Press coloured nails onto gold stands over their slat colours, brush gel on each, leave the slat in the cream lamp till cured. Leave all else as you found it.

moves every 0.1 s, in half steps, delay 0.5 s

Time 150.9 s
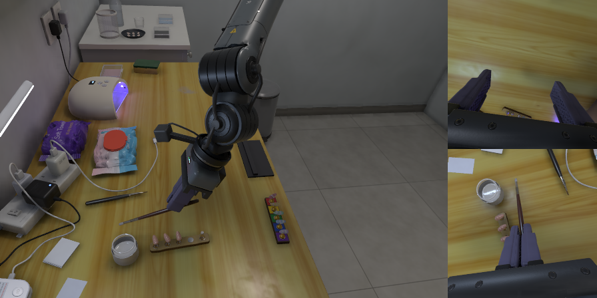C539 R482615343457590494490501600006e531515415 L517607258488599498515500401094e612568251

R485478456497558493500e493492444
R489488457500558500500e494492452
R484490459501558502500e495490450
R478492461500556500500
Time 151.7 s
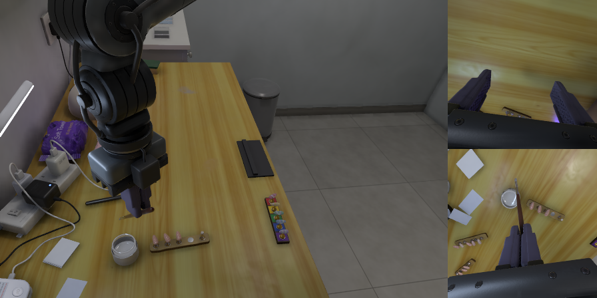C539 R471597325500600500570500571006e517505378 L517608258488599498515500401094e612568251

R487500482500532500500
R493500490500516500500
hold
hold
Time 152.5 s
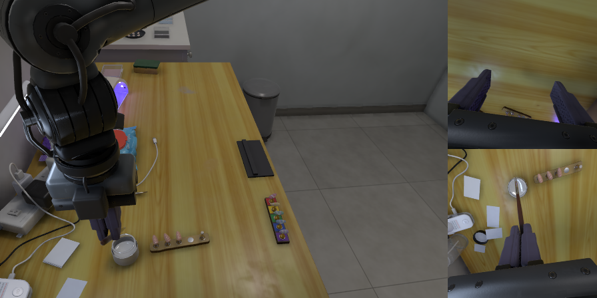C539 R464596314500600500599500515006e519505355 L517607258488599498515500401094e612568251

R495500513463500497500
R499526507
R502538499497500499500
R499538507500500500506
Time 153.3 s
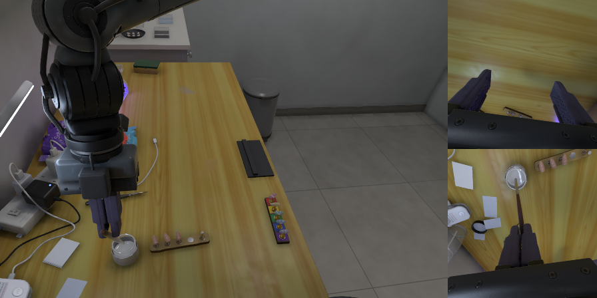C539 R464598314503597476599500515007e518510372 L517608258488599498515500401094e612568251

R500484491
R502468486
R502454486
R504448489502502499500
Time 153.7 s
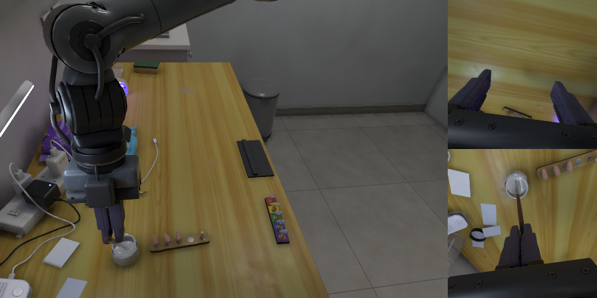C539 R464604317504597476599500515007e519512371 L517608259488599498515500401094e612568251

R518464496506516499500
R534484502511534500500
R554500509514546498500e507512545
R567508512516554497500e501496537
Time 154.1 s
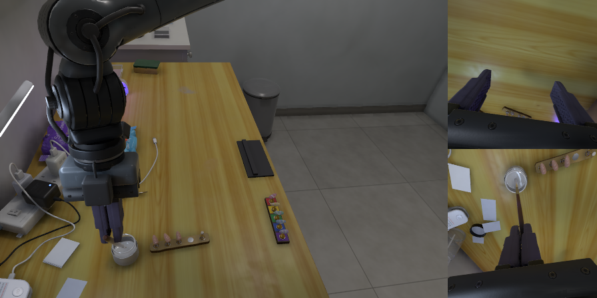C539 R464601315503597476599500515007e519511371 L517608258488599498515500401094e612568251

R567512518518556496500e496482526
R565510523517556494500e493476514
R566510530514558492500e493472514
R566508536512558492500e496472519
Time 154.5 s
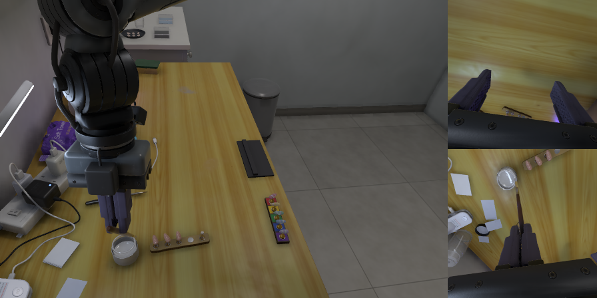C539 R469593314500598481600500497007e518510378 L517608258488599498515500401094e612568251

R568504544506558495500e498474536
R573502551503558497500e503468556
R581500558501558497500e510476566
R581500560499558498500e518494571
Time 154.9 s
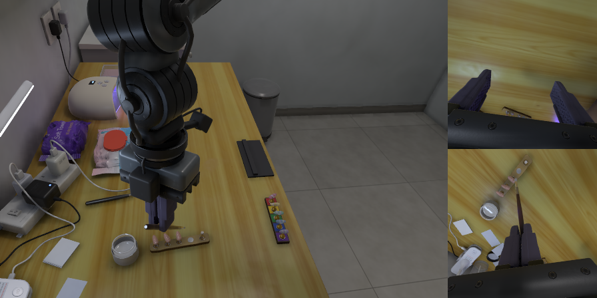C539 R484595319497600495590500456007e518508384 L517608258488599498515500401094e612569251

R579506559503558492500e518496560
R575516556505556482500e515498544
R557532549509548465500e512514521
R538546540509536457500e506528499
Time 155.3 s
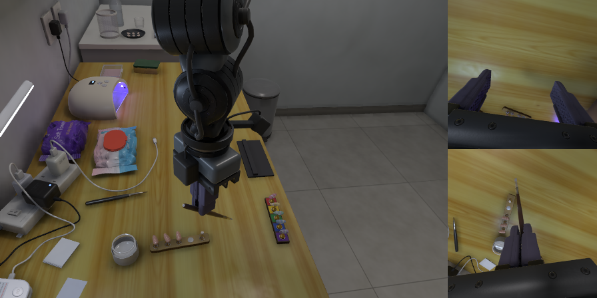C539 R500596329499600500562501421007e518501393 L517607258488599498515500401094e612568251

R518532520504520470500
hold
R500500500
hold
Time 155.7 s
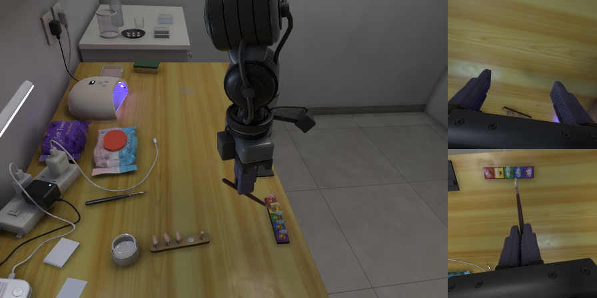C539 R517599342509600502523500403007e521500406 L517608258488599498515500401094e612569251

R495502498500500500507
R475510487
R457516478
R468514482
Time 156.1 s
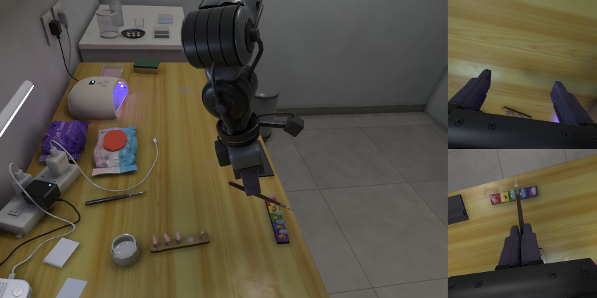C539 R521604346527596502510499401007e522504406 L517607258488599498515500401094e612568251

R489512494
R499512503
R499512503
R495506498
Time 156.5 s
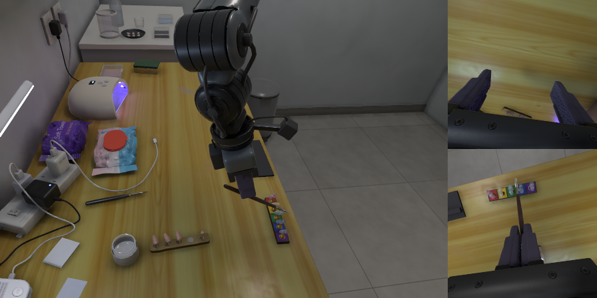C539 R517606345528596502510499401007e522504404 L517608259488599498515500401094e612568251

R492502497
R493502499
R494504501
R493504499
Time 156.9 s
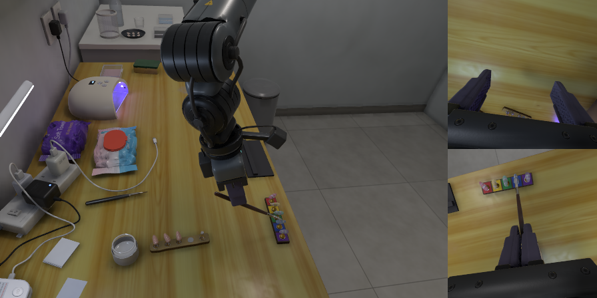C539 R515609343527596502510499401007e521506400 L517608259488599498515500401094e612568251

R491504500
R491504500501500502500
R495502498
R502490499500500504500
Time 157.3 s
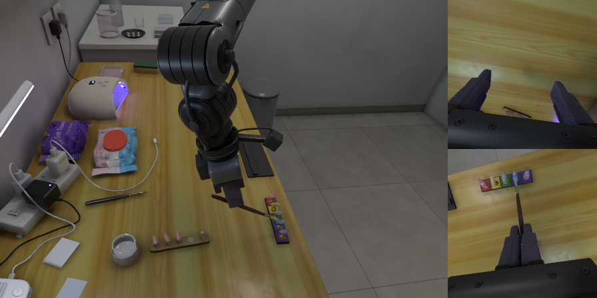C539 R513609343528596502510499401007e520506399 L517608258488599498515500401094e612568251

R510480498500500504500
R519484478
R524494461
R518504468
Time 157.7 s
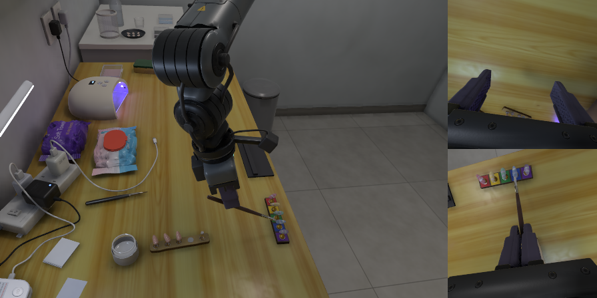C539 R511610343527596503510500401007e520507398 L517608258488599498515500401094e612568251

R506508489
R499508503
R498506501
R497506497
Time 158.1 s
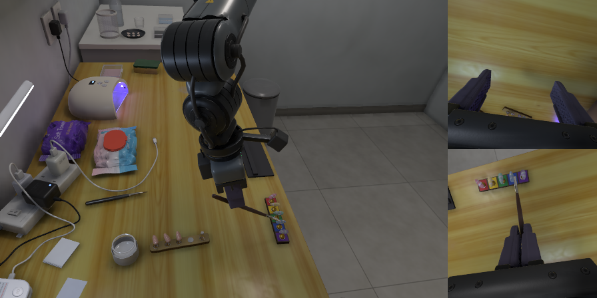C539 R514607340525597503510500401007e520506399 L517608259488599498515500401094e612568251

R493504499
R491502500
R491502500499500503500
R491504500
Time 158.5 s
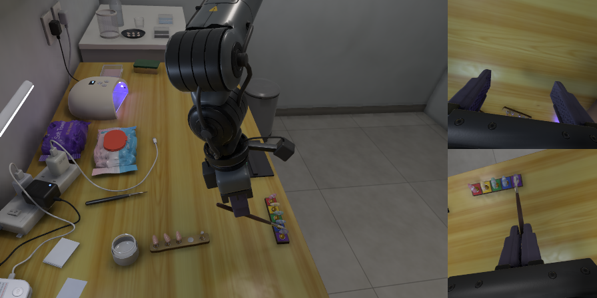C539 R516609337525597503510500401007e520507396 L517608259488599498515500401094e612568251

R491506500
R493506499
R493502499
R500492500500500504500
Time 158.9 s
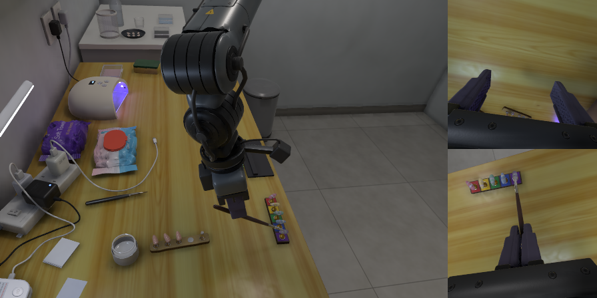C539 R514610337525597503510500401007e520508395 L517607258488599498515500401094e612568251

R509482500501500506500e499484513
R507486501
R503494501
hold
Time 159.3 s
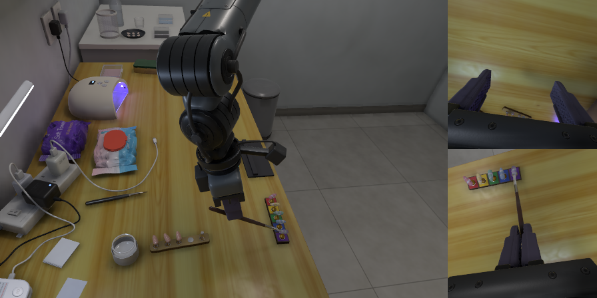C539 R512611336524597502510500401007e520508394 L517607258488599498515500401094e612568251

R500500500
R500500504500500500508
R502498523
R503496542
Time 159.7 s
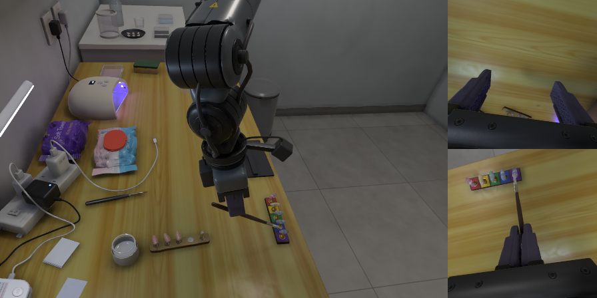C539 R513608337522598503510500401007e520506396 L517608258488599498515500401094e612568251

R504502533
R501508513
R502510499
R501506497
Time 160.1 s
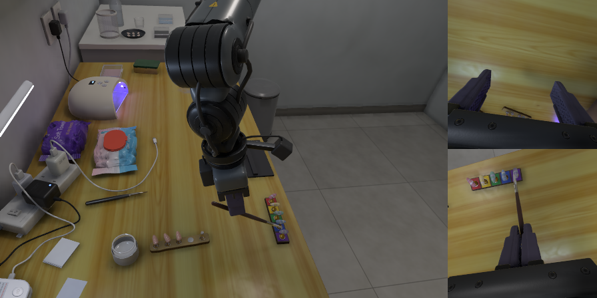C539 R513608338522598503510500401007e520506396 L517607258488599498515500401094e612568251

R504504500
R507502501
R507502501
R507502501
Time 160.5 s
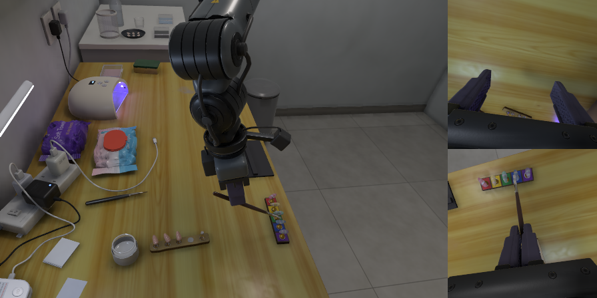C539 R514609343522598502510500401007e521506401 L517608258488599498515500401094e612568251

R507504501
R507504501
R507504501
R506502499
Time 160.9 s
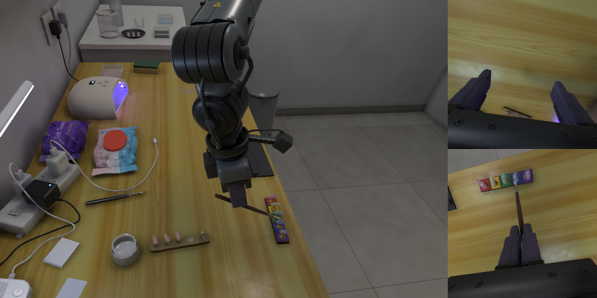C539 R515609343522598503510500401007e521506401 L517608258488599498515500401094e612568251

R502492499499500503500
R496484500498500505500
R485490500
R479500498
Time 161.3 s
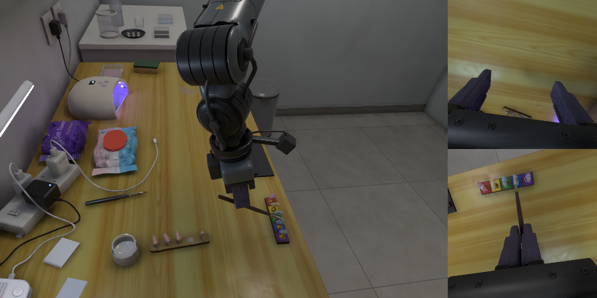C539 R516610343522598503510500401007e522507402 L517607258488599498515500401094e612568251

R488504497
R497506499
R505506502
R507504501
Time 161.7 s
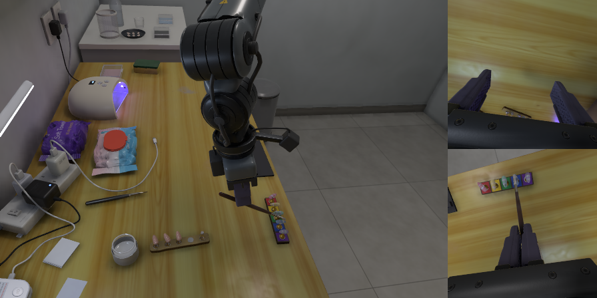C539 R516608343519598502510500401007e522506403 L517607258488599498515500401094e612568251

R507502501
R507502501
R507502501
R506502499
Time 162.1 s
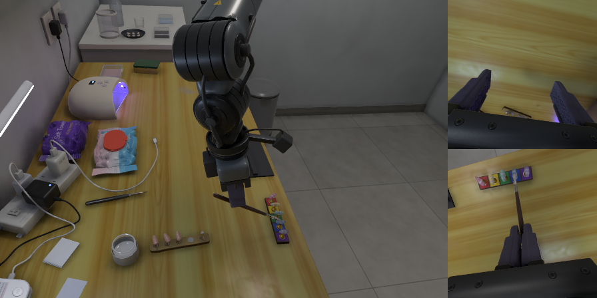C539 R514609343520598502510500401007e522506402 L517607258488599498515500401094e612568251

R506504499e497494497
R506502499e497496499
R502492499499500503500
R499482503500500504500
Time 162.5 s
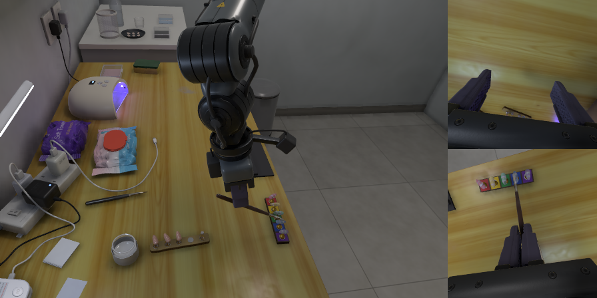C539 R516610343520598502510500401007e522507403 L517607258488599498515500401094e612568251

R506476504
R517476510
R531484515
R535494515
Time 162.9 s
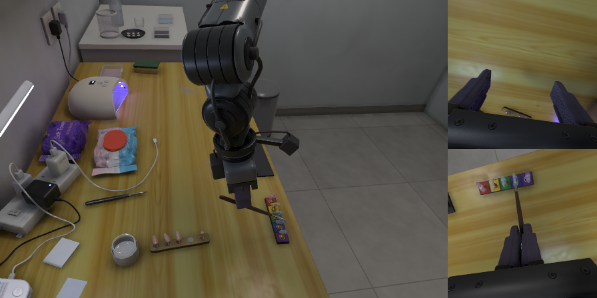C539 R517610343519598502510500401007e522506403 L517608258488599498515500401094e612569251

R524500509
hold
R498500501
hold
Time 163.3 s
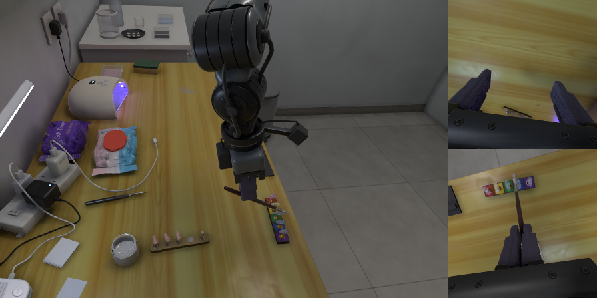C539 R520605345517598502510500401007e523504406 L517607258488599498515500401094e612569251

hold
hold
R486502504497480519500
R474502510494460536500
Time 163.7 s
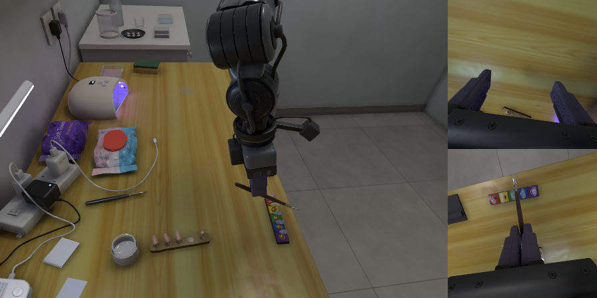C539 R524605346518598502510500401007e524505409 L517607258488599498515500401094e612569251

R470502511494450525500e506482524
R468502512497442508500e499480507
R465498509499438503500e496482502
R465498511500438500500e496482500
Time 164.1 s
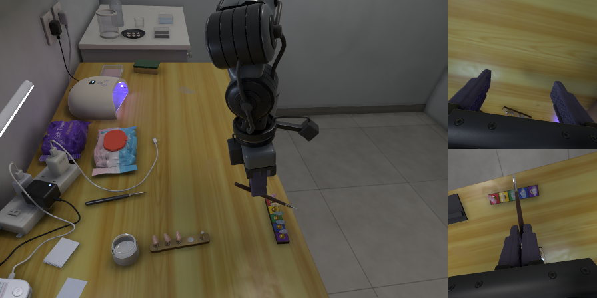C539 R523605347515599502513500401007e524504410 L517607258488599498515500401094e612569251

R467500510500438500500e495482498
R467500508500438500500e494486492
R465500509500438500500e494486492
R465500509500438500500e493486490
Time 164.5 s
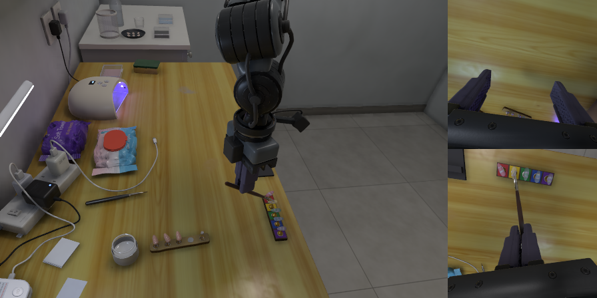C539 R516605349500600500552500414007e525501413 L517607258488599498515500401094e612568251

R465500509500438500500e494486492
R464500507500436500500e493484490
R466500507500436500500e492486488
R466500507500438500500e492486488
